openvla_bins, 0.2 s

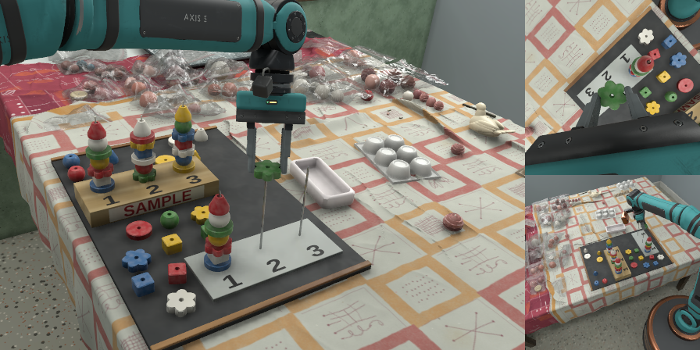R 9 -15 886, -5 98 20, -100 -4 -6, 42. Camera 636, 7 -85 -52

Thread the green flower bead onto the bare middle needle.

127 131 130 128 128 128 78
